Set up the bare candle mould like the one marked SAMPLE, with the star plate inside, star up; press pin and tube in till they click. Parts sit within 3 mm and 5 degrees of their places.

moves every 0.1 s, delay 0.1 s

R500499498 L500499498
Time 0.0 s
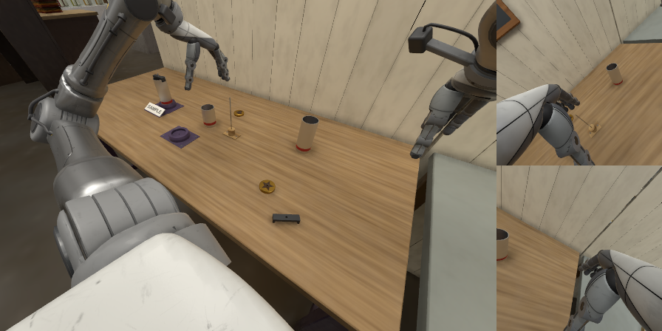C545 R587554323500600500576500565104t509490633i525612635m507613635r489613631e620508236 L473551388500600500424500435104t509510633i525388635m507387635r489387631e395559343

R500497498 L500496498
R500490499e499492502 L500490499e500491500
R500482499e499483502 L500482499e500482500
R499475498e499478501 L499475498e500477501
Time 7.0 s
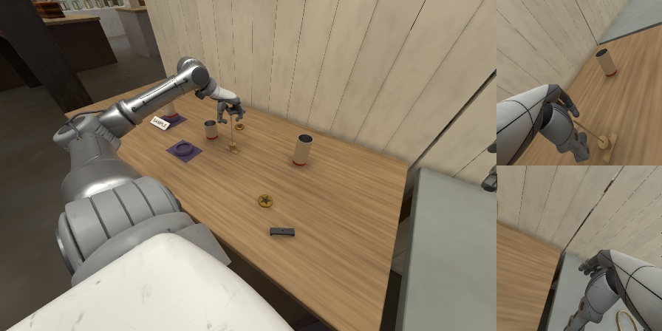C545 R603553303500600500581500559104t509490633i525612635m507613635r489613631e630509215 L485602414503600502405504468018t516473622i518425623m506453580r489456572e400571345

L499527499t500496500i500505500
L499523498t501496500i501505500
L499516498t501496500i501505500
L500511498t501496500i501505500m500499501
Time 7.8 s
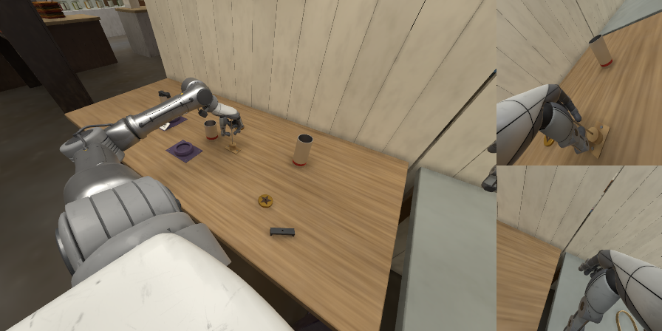C545 R603553303500600500581500559104t509490633i525612635m507613635r489613631e630509215 L485616414504600502405504468002t517463622i519437624m507453580r489456572e400579343

Lt501496501i501505500
Lt501496501i501505500
Lt501496500i500505499
Lt500499499i500501499
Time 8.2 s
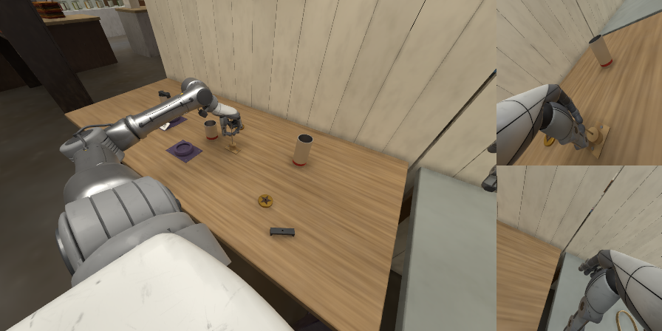C545 R603553303500600500581500559104t509490633i525612635m507613635r489613631e630509215 L485616414503600502405504468000t518459623i520442624m507453580r489456572e400579343

Lt500495498i500504497m500500499r500500499
L500498498t501492497i502508496m500500496r500500497
L500491498t501489496i502510495
L500483499t501490496m500500497r500500497
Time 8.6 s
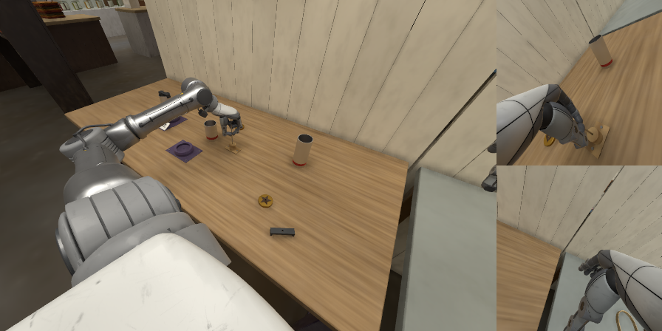C545 R603553303500600500581500559104t509490633i525612635m507613635r489613631e630509215 L485616414503600502405504468000t518457622i520443623m507453578r489456570e400579343

L500477499t501489496i501510495m500500497r500500497
L501476498t501489496m500500497r500500497
L501479498t501489495m500500497r500500497
L500483499t501488495i502510494m500500497r500499497
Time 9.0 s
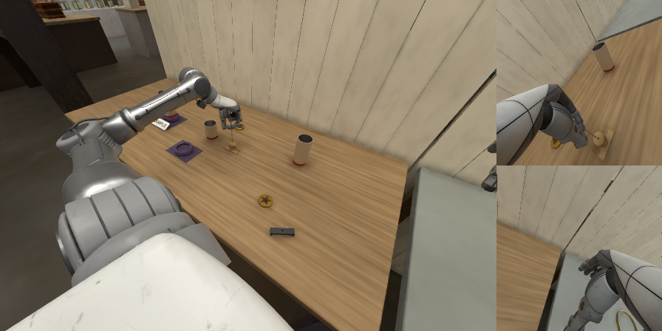C545 R603553303500600500581500559104t509490633i525612635m507613635r489613631e630509215 L485607414503600503405504468000t518457622i520444624m507452575r489456566e400575344

R500499499 L500490499t501488495m500500497r500499497
Lt501488495m500500497r500499497
Lt501488495m500500497r500499497
Lt501488495m500500497
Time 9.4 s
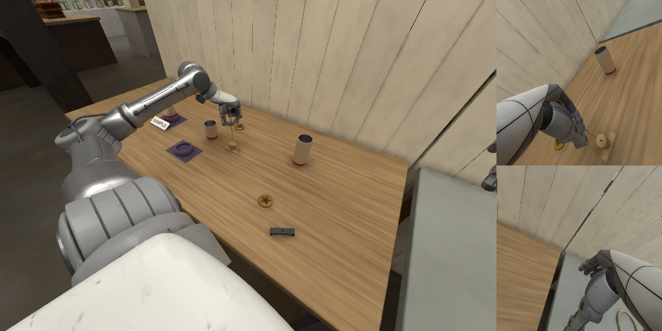C545 R603553303500600500581500559104t509490633i525612635m507613635r489613631e630509215 L485603414503600502405504468000t518457622i520444624m507452571r489455562e400573345

Lt501488495m500499497r500499499
Lt501488495r500499499
L498498498t501488495
L489498498500499500500t501488495
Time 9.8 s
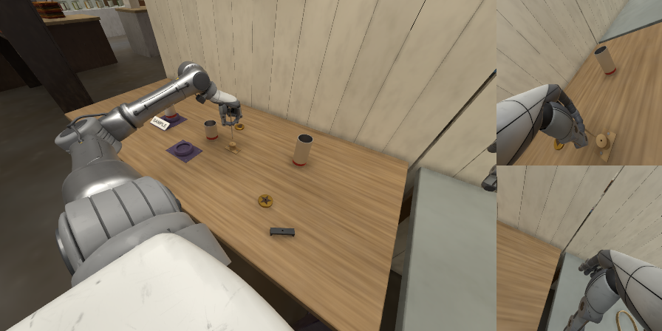C545 R603553303500600500581500559104t509490633i525612635m507613635r489613631e630509215 L485603414503600502405504468000t518457622i520444624m507451568r489454560e400573345

L479498498500498500500t501488495
L466498497500497500500t501488495
L456497496499495500500t501488495
L451497496499493500500t501488495
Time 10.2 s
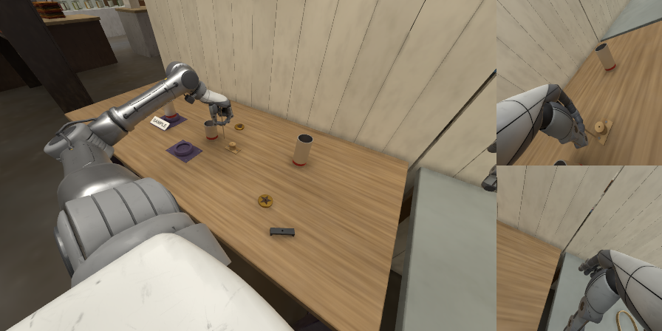C545 R603553303500600500581500559104t509490633i525612635m507613635r489613631e630509215 L474603413504600503407504464000t518457622i520444624m507451568r489454560e396575340

L449497496499492501500t501488495
L448497496499492501500t501488495
L447496496499491501500t501488495
L448496497499491501500t501488495
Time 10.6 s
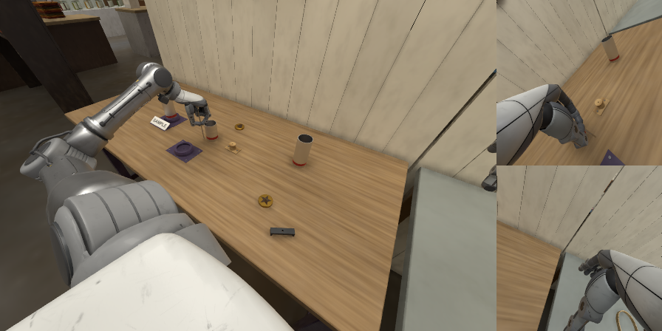C545 R603553303500600500581500559104t509490633i525612635m507613635r489613631e630509215 L452602413504600502412504453000t518457622i520444624m507451568r489454560e388578330

L451498497499492500500t501488495e489499482
L460506497499494500500t501488495
L471514497499496501500t501488495
L484519498t501488495
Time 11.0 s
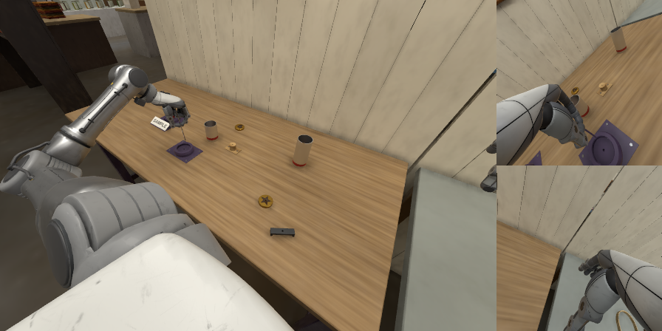C545 R603554303500600500581500559104t509490633i525612635m507613635r489613631e631509215 L432604412504600501417504444000t518457622i520444624m507451568r489454560e383580321

L495519499500499501500t501488495
L500516499t501488495
L501510499t501488495
L500504498t501488495
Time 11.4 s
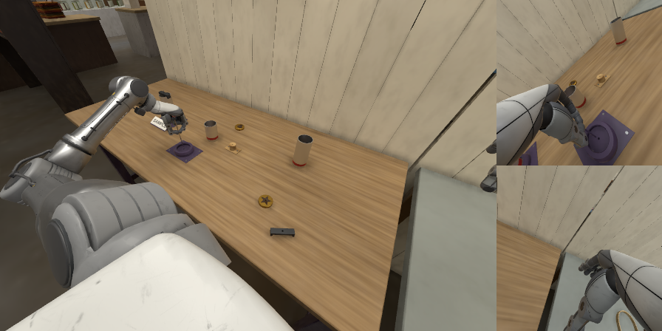C545 R603554303500600500581500559104t509490633i525612635m507613635r489613631e630509215 L430612412503600501418503443000t518457622i520444624m507451568r489454560e383584318

L500500498t501488495
Lt501488495
Lt501488495
Lt500488495
Lt500488495
Lt500488495
Lt500488495
Lt500488495
L500501498t500488495
L500504497t500488495
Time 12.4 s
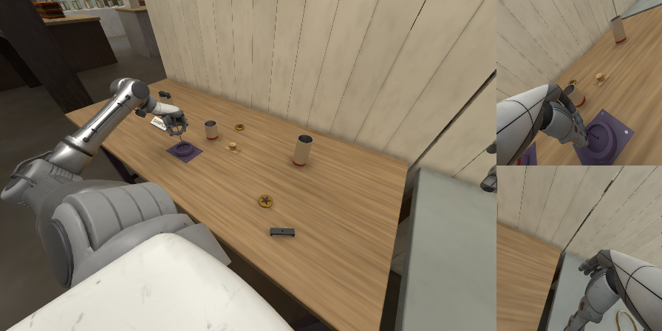C545 R603554303500600500581500559104t509490633i525612635m507613635r489613631e630509215 L430613412503600501418503443000t518457622i520444624m507451568r489454560e383585318

L500505498499500500500t500488495
L500505498t500488495
L500506499t500488495
L500507498t500488495
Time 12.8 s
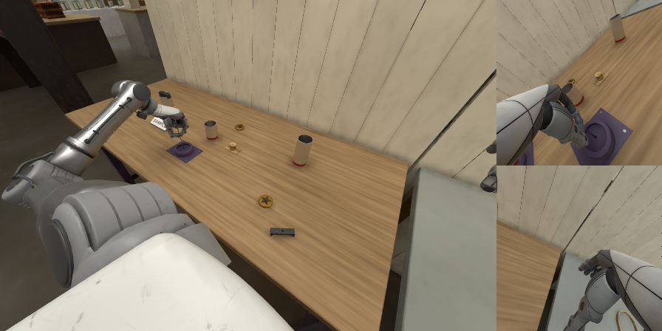C545 R603554303500600500581500559104t509490633i525612635m507613635r489613631e630509215 L430615412503600500418503443000t518457622i520444623m507451568r489454560e383585318

L499509498t500488495
L499511499t500488495i502510495
L499512499t500488495
L500511499t500488495
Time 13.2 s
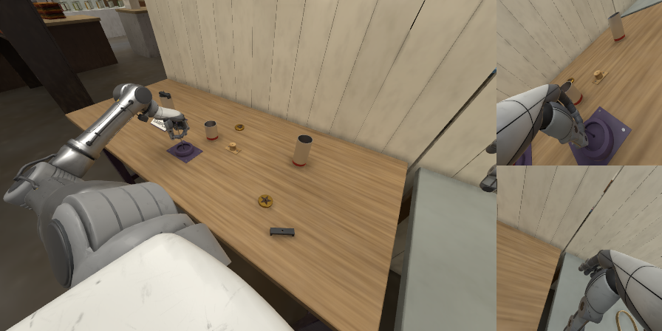C545 R603554303500600500581500559104t509490633i525612635m507613635r489613631e630509216 L430618412503600500418503443000t518457622i520443623m507451568r489454560e384587318

Lt500488496
L499507499
hold
Lt501488496i501507496
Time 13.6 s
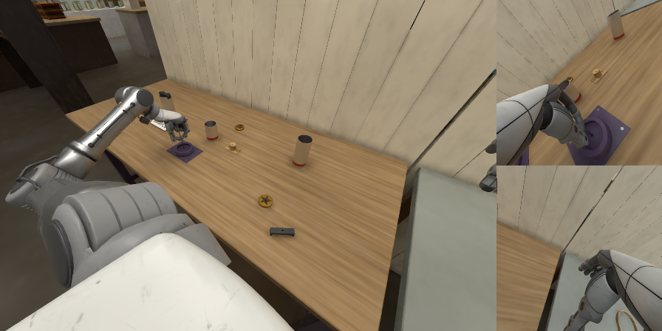C545 R603554304500600500581500559104t509490633i525612635m507613635r489613631e630510216 L430620412503600500418502443000t518457622i521447622m507451567r489454560e384588318

L499502500t501488496
L499499499t501488495
L500496499t501487495i499508496
L500496499t501487495
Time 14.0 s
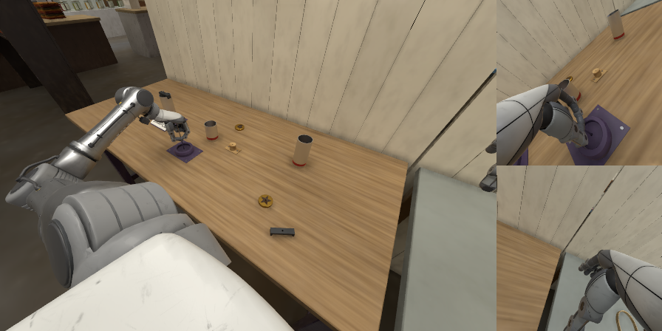C545 R603554304500600500581500559104t509490633i525612635m507613635r489613631e630509216 L430620412503600499418502443000t519456622i523448622m507451568r489454560e384587318

Lt501489496i498507497
Lt501488495i498507495
L501497499t501487494i499508494
Lt501486494i501510493
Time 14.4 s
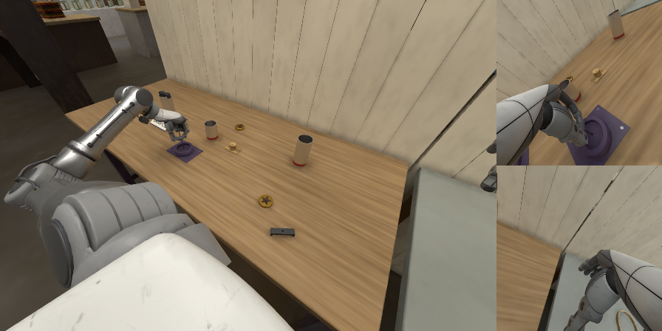C545 R603554303500600500581500559104t509490633i525612635m507613635r489613631e631509215 L430619411503600499418502443000t519456623i521448623m507451568r489454560e384587317

L500500500t502485494
L500504500t502485494
L500507499t502485494
L499509499t502485494
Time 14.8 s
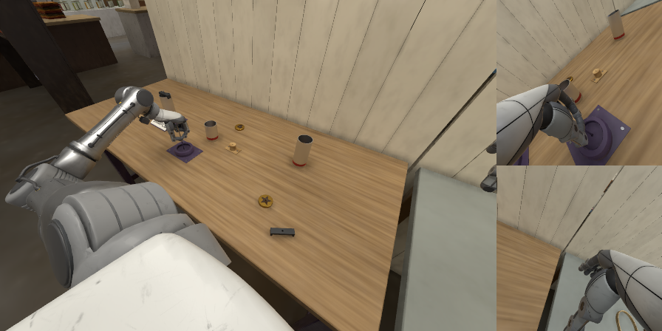C545 R603554303500600500581500559104t509490633i525612635m507613635r489613631e630509215 L430620412503600500418502443000t518456623i522448623m507451568r489454560e384587318

L499510499t502485494
Lt502485494
Lt502485494
L499509499t502485494
Lt502485494
L499505499t502485494
L499502499t502485494
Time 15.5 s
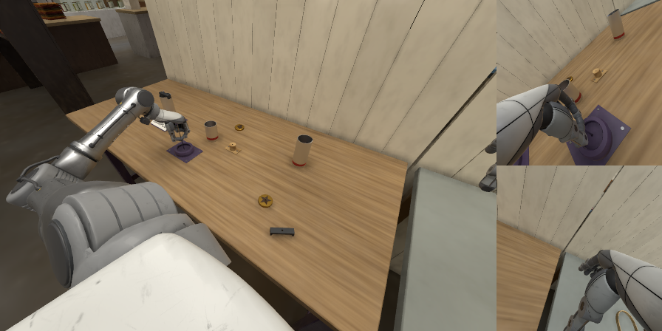C545 R603554304500600500581500559104t509490633i525612635m507613635r489613631e630510216 L430620412503600500418503443000t518457623i522448623m507451568r489454560e384588318

L499499499t502485494
L500496498t502485494
L500496498t502485493
L500496499t502485493
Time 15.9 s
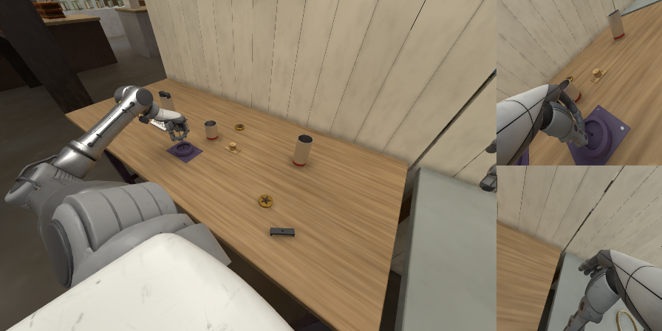C545 R603554303500600500581500559104t509490633i525612635m507613635r489613631e630509215 L430619411503600499418502443000t518456623i522447623m507451568r489454560e384587317

Lt502485493
Lt502485493
Lt502485493
Lt501492496i500506496m500500502r500501503
Lt499504498i498494499m500503505r500501506
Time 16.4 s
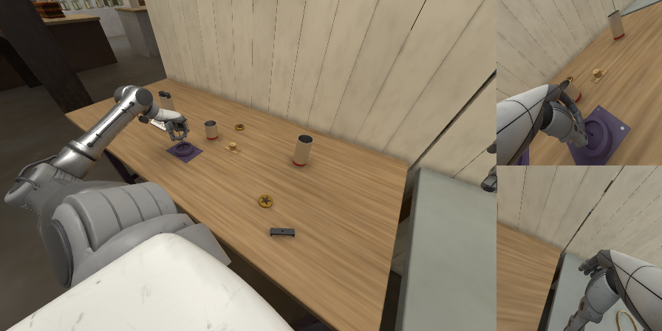C545 R603554303500600500581500559104t509490633i525612635m507613635r489613631e631509215 L430619411503600499418502443000t518456623i522447623m507451568r489454560e384587317

Lt498512499i497484501m500501510r500501508
Lt498513500i497481501m500500509r500501506
L500498499i497483501m500499508r500501505
Li499495500m500499505r500501504
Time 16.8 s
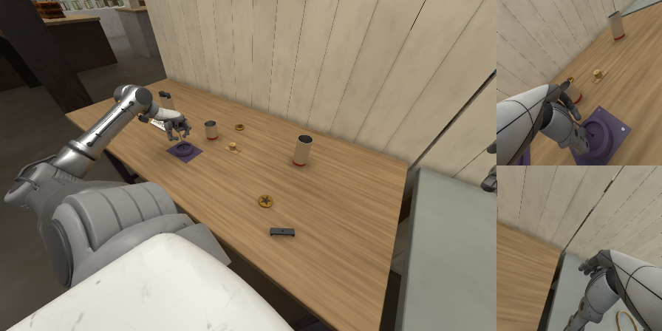C545 R603554303500600500581500559104t509490633i525612635m507613635r489613631e630509215 L430618412503600500418502443009t517467622i518430623m507453578r489455568e384587317

Lm500499505
L500499498i500503501
L499492500i500502500
L497483502
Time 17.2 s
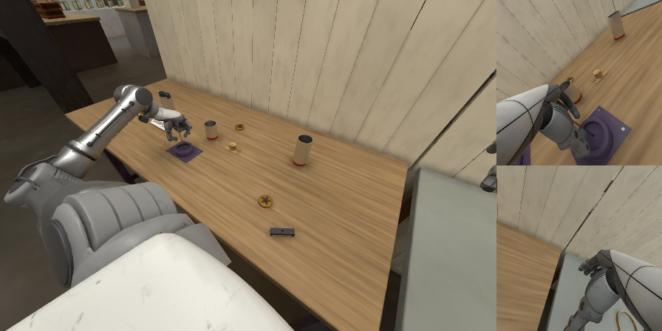C545 R603554303500600500581500559104t509490633i525612635m507613635r489613631e630509215 L430618412503600500418502443013t516469622i518428624m507453582r489456572e384587317

L497472503
L497463502m500500498
L497458502
L497459502m500500498
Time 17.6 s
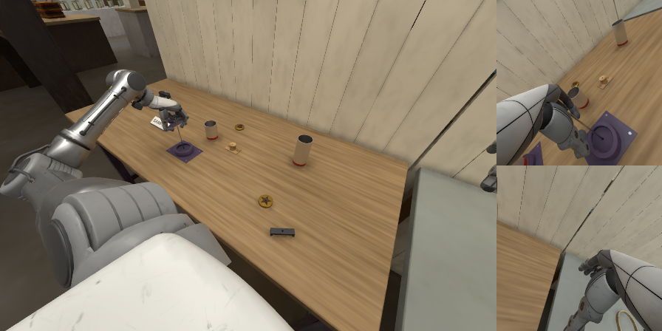C545 R603554303500600500581500559104t509490633i525612635m507613635r489613631e630509215 L429605413503600500418503442013t516469622i518429624m507453582r489456572e383582320

L498467502
L499477501
L499488500
hold
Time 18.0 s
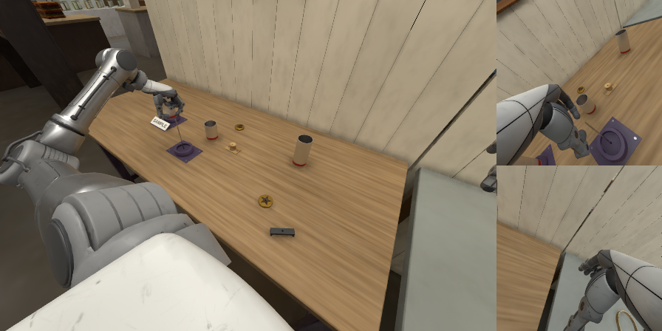C545 R603554303500600500581500559104t509490633i525612635m507613635r489613631e630509215 L428593414503600500418503442012t516469622i518429624m507453581r489456572e383575324

L500499498
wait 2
L502489497t500502500i500499500
L506482494499502500500t499505500i499495500
L518488485498505500500t499508500i499492500e499492502
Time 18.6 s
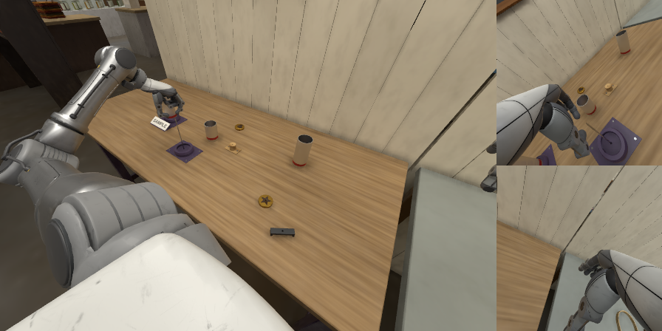C545 R603554303500600500581500559104t509490633i525612635m507613635r489613631e630509215 L428591414503600500418503442013t516470622i518429624m507453581r489456572e383574324

L529499475497506500500t498510500i498490500
L536509469495508499500t498511503i499489503
L538514468494510499500t498511506i500490506
L539516468494512499500t498508505i500494505
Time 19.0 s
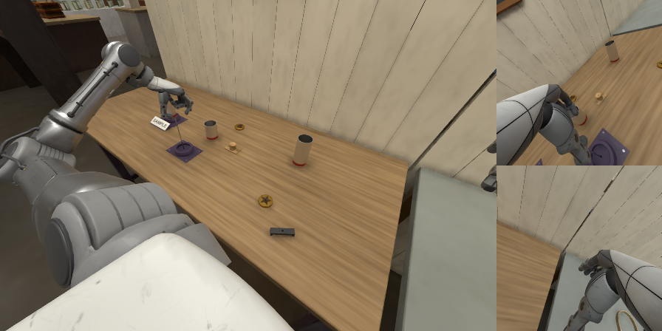C545 R603553303500600500581500559104t509490633i525612635m507613635r489613631e630509215 L439590405503600495413500450029t515480623i516418624m507453581r489456572e383573324

L539517468493513499500t499503502
L540517468492514498500
L540516468492514498500e506501509
L539516468492514499500e507500511
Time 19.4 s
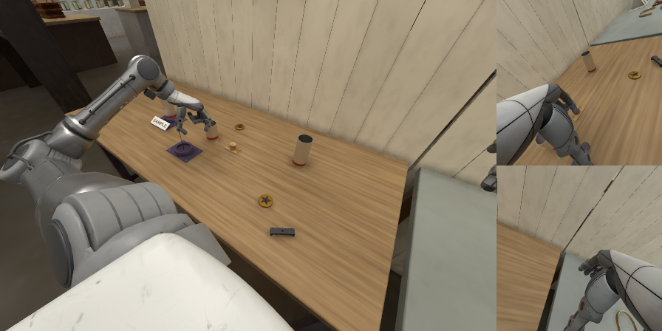C545 R603553303500600500581500559104t509490633i525612635m507613635r489613631e630509215 L456598391502599485405497467039t513487628i516412629m507453581r489456572e384576325

L539517468492515499500e510500515
L540517468492515498500e512500517
L540516468492515498500
L540516467492515498500
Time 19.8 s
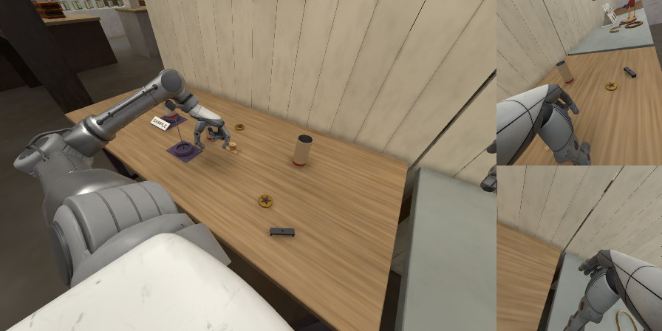C545 R603554303500600500581500559104t509490633i525612635m507613635r489613631e630509215 L473605377498596473401495489039t513487628i516412629m507453581r489456572e388575331

L541516467493514498500
L540517468493513498500
L540517468493512499500
L540516468494511498500
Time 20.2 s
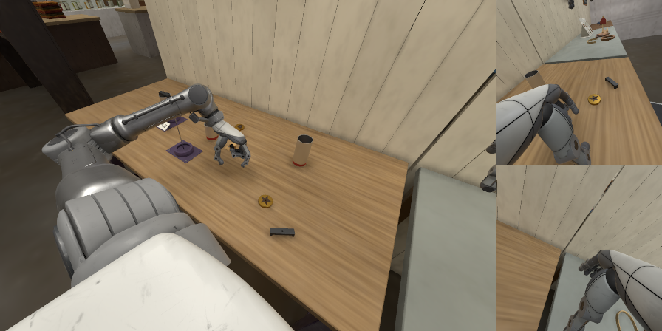C545 R603554303500600500581500559104t509490633i525612635m507613635r489613631e630509215 L490613363492593464401496512039t513487628i516412629m507453581r489456572e396576340

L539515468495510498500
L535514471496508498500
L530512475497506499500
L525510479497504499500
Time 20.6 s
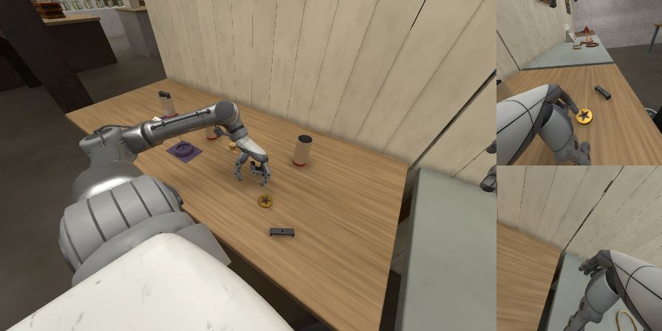C545 R603554303500600500581500559104t509490633i525612635m507613635r489613631e630509215 L505620350486590458404498527039t513487628i516412629m507453581r489456572e408582349

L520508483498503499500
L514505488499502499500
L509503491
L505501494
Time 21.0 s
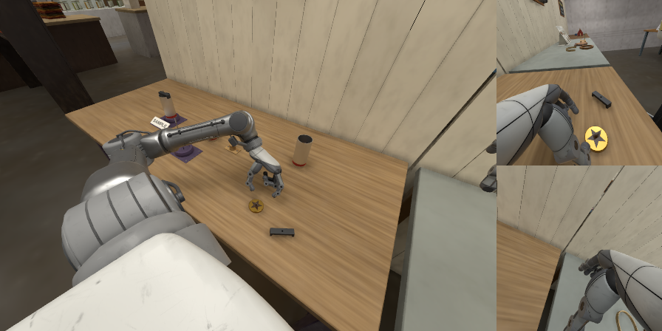C545 R602554303500600500581500559104t509490633i525612635m507613635r489613631e630509215 L514624342484588456405499533039t513487628i516412629m507453581r489456572e416588352

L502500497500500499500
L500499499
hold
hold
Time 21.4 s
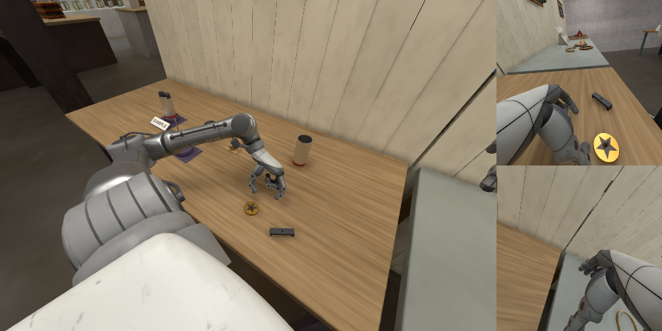C545 R602554303500600500581500559104t509490633i525612635m507613635r489613631e630509215 L515624341484588456406500533039t513487628i516412629m507453581r489456572e416590352

hold
hold
L494499495500502500500
L487499491500503500500
L483499488501505500500
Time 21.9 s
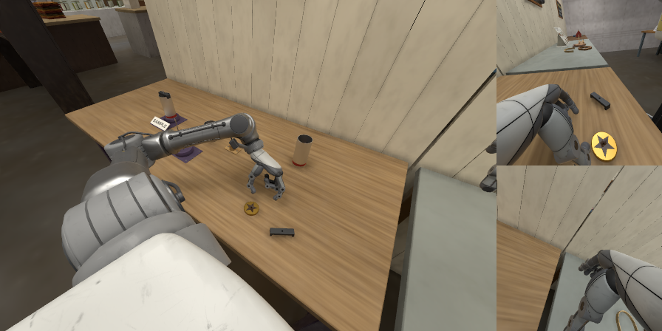C545 R602554303500600500581500559104t509490633i525612635m507613635r489613631e630509215 L514624340484588456406500535039t513487628i516412629m507453581r489456572e416589351

L481499487500507500500
L482499488500507500500
L486500490500505501500
L490499492500503501500
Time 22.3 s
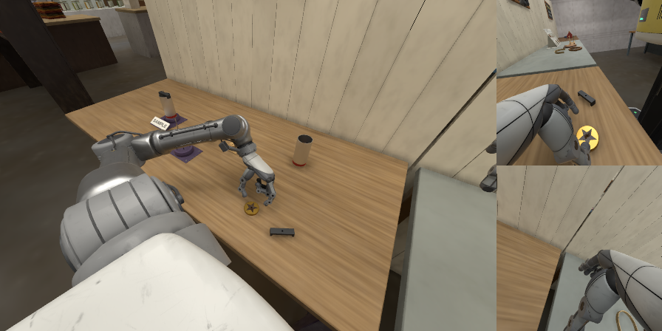C545 R603554303500600500581500559104t509490633i525612635m507613635r489613631e630509215 L506625336480589458409500543039t513487628i516412629m507453581r489456572e410587349

L493499495
hold
hold
L500499499
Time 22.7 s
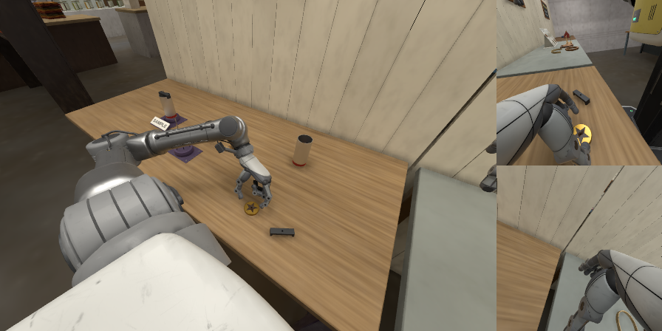C545 R603554303500600500581500559104t509490633i525612635m507613635r489613631e630509215 L503625334479588458410500544039t513487628i516412629m507453581r489456572e408585348

L500499498500501500500
hold
L500499499500500500500
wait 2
L499506499
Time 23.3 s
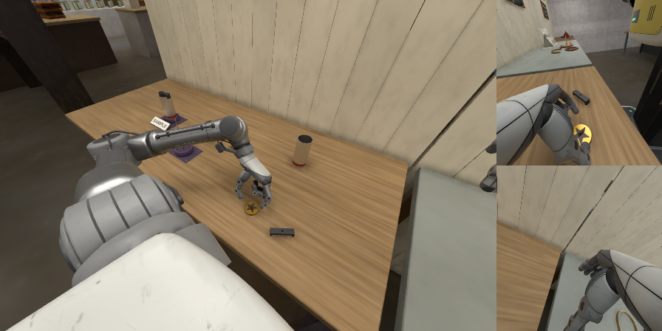C545 R603554303500600500581500559104t509490633i525612635m507613635r489613631e630509215 L503625334479588458411500545039t513487628i516412629m507453581r489456572e408585348

L499514499
L500517499
L500515499
L500513499500500500500
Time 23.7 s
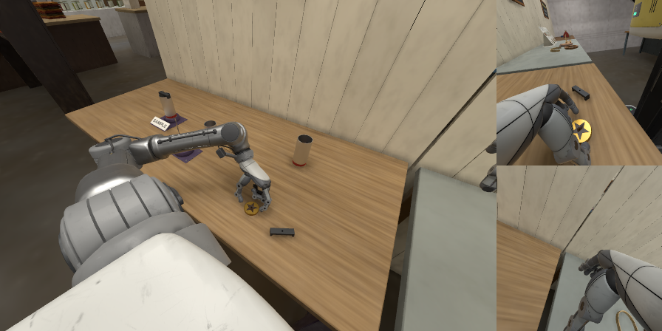C545 R603554303500600500581500559104t509490633i525612635m507613635r489613631e630509215 L503631335479588458411500545039t513487628i516412629m507453581r489456572e409588347

L500509498
L500505499
L500501499
hold
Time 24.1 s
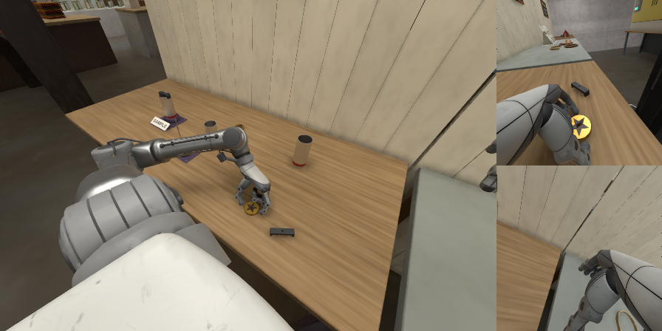C545 R603554303500600500581500559104t509490633i525612635m507613635r489613631e630509215 L503634335478588458411500545038t513487627i516412629m507453581r489456572e409590346

hold
Lt501497497i500503496
Lt501495496i500505495
Lt501496496i500505495
Lt501497497i500505497
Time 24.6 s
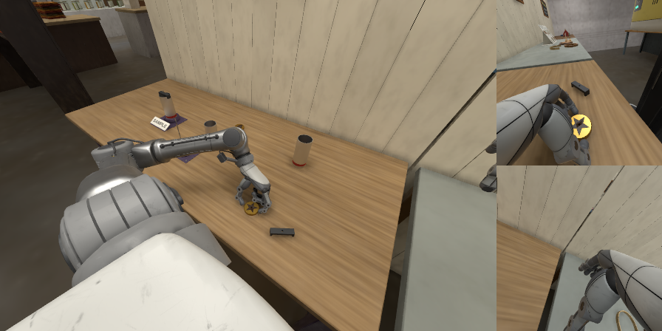C545 R603554303500600500581500559104t509490633i525612635m507613635r489613631e630509215 L503634335479588458411500545033t514483624i516416625m507453581r489456572e409590346

Li500505499
Lt500498499
Lt500498500i500499500
Lt501497500
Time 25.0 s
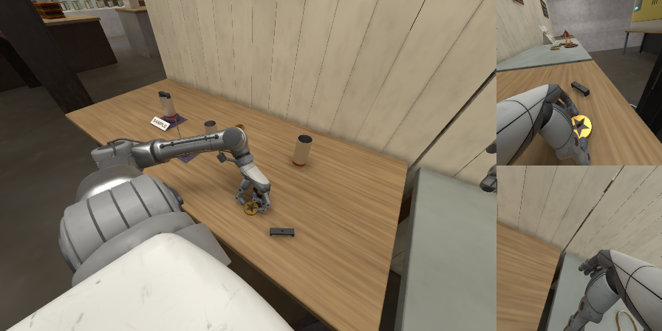C545 R603554303500600500581500559104t509490633i525612635m507613635r489613631e630509215 L503634335479588458411500545029t515481622i517420624m507453581r489456572e409591346

Lt501496500
hold
Lt500499500i501504499m500500499r500500499
Lt500498500i501506499m500500497r500500497
Lt500497499i501506499m500500496
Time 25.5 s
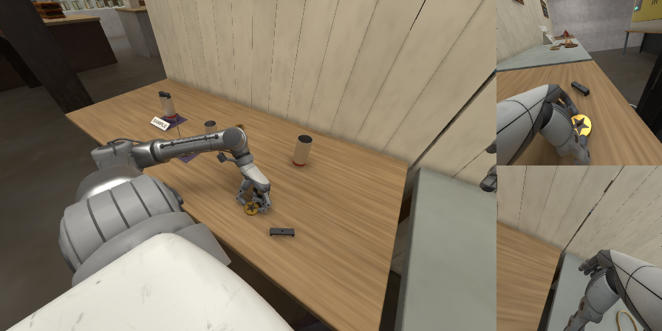C545 R603554303500600500581500559104t509490633i525612635m507613635r489613631e630509215 L503634335479588458411500545026t515478622i517419623m507453580r489456571e409590346

L499498499t500496499i500506499r500500497
Lt500494499m500500497r500500497
L500497499t501493499i501507499m500500497
Lt500492499i501508498r500499498
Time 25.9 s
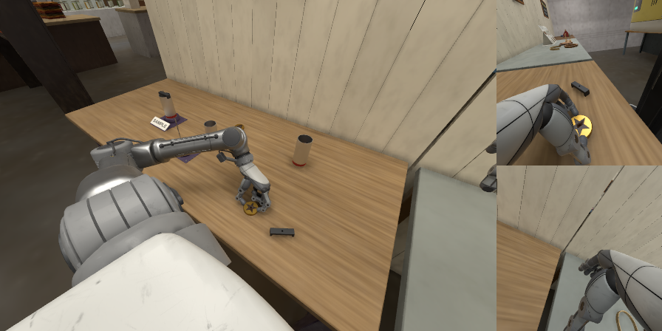C545 R603554303500600500581500559104t509490633i525612635m507613635r489613631e630509215 L503634335479588458411500545026t515479622i517420623m507452576r489456567e409590346

L500497499t500491499i501509498m500500498r500499498
L500494498t501490498i502510497m500500498r500499498
L500490498t501489498i502511497m500500498r500500498
L500487499t501488497i502512496m500500498r500500498
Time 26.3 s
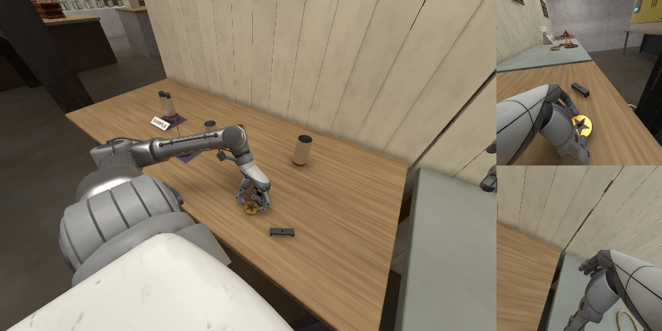C545 R603554303500600500581500559104t509490633i525612635m507613635r489613631e630509215 L503632334479588458411500545026t515478623i517420624m507452573r489455565e409590346

L500483499t501487497i501513496m500500498r500499498
L500485499t501486497i502514496
L500492499t501486496m500499498r500499499
Lt501485496i502515495r500500499
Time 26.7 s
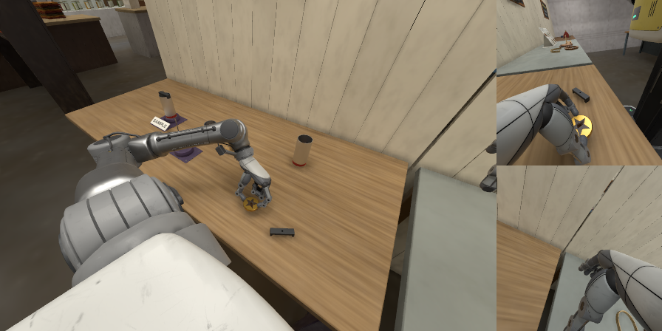C545 R603554303500600500581500559104t509490633i525612635m507613635r489613631e630509215 L503627335479588458411500545026t515478623i517420624m507452571r489454563e408587347

Lt501484496i502516495m500499498
Lt501484496r500500498
Lt502484496
Lt502484496
L496496502500499500500t502484496m500500499r500499500
